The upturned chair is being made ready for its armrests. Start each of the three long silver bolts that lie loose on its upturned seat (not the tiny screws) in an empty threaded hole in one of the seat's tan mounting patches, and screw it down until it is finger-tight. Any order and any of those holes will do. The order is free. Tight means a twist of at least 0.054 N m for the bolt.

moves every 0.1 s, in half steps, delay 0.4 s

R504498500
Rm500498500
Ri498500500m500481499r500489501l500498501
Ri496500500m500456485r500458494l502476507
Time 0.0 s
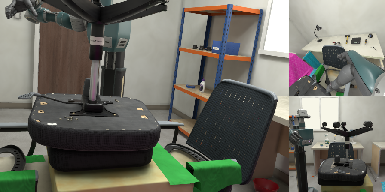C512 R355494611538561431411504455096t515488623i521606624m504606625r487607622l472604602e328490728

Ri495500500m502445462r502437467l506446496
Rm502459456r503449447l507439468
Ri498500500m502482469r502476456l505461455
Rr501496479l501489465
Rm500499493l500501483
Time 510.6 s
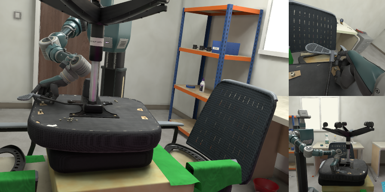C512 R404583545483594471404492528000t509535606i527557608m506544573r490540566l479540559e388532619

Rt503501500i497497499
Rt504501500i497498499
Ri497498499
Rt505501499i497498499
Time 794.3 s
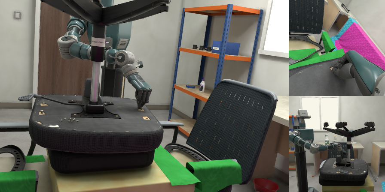C512 R506579566500600500583500444000t511541624i520543621m507545569r490542561l478541555e411528616

Rt507514495i499497498
Rt504505498i500505501
Rt501495500i502514504
Rt501493501i502516505
Rt501493501i501515505
Rt502496501i499512504
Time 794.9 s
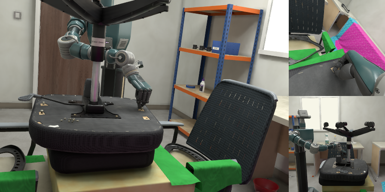C512 R506579566500600500583500444000t509541623i519543621m507545569r490542561l478541555e411528616

Rt503498500i497506501
Rt503499500
R500498504t500501500i499500500m500500501
Rt501500500i497501500m500499504r500498503l500500502
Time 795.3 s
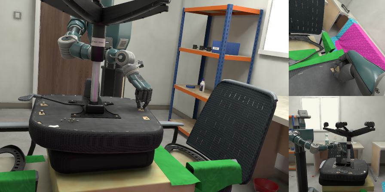C512 R506579565500600500583500444003t512534624i520558626m507545569r490542561l478541555e411528616

Rt501500500m500499504r500498504
R499498502t502498500i498503500m500499504
R500492500t501496500i499503500r500500502l500500501
R502484501
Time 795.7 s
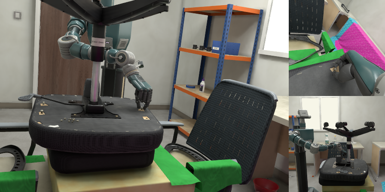C512 R506579565500600500583500444004t513534624i518560626m507545571r490541562l478541556e411528616

R502478501t500498500
R500476500500502500500l501499501
R494482493500508500500
R489490489500512500500
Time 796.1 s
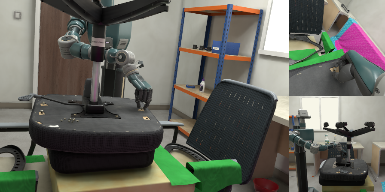C512 R506577565500600500583500444008t515530624i516563626m507544574r490540566l478541558e411527615

R491498492500510500500l500499501e497492497
hold
hold
hold
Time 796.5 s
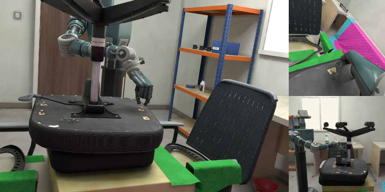C512 R505574564500600500580500440009t515530624i515563626m507544575r490540566l479540559e411526615

Ri500501500l501500500
Rt515506500i499514501m499500502r500500501
Rt538522492i500539498m498511532r500500517l501498505
Rt549540477i503560486m495555551r496527548l497507528
Rt536553462i508559476m497599529r492579546l487541544
Rt504555456i509538478m500597494r493598516l479577524
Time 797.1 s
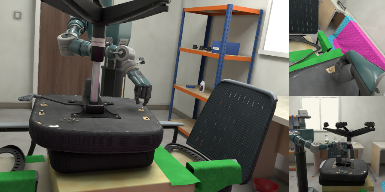C512 R505574563500600500579500439009t518531625i515566626m506544575r490540566l479539559e411525614

Rt491536470i508518486r496577484l484575497
R499498502t494515486i505508493m502512491r501525487l494540487
Rt499500501i499493506m500493506r501504497l499512491
Rt498485511i492463524m499453521r501480511l500496503
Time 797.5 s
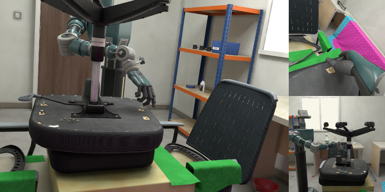C512 R505574563500600500579500439033t570576596i520629610m502618625r484589621l470558600e411525614

Rt487472514i490430527m500411501r503432510l506463514
Rt475460507i495422514m502411468r506407476l515428497
Rt467458495i500444501m503444453r506429451l517431468
Rt476470492r504470457l505459460
